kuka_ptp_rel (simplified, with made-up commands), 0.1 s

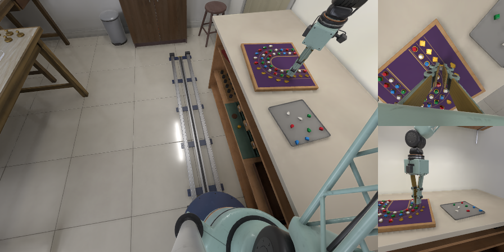R joints -5 42 92 0 45 -71, 864 75 63, 1 0 -100, -97 23 -1, 11. Torso joints 34. Base. Camera 36 242 625, 41 23 -88, 50 -87 0

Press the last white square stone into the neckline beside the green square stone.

PTP_REL {A1 0.01, A2 0.09, A3 0.20, A4 0.00, A5 -0.31, A6 -0.01}
GRIP(0.4)
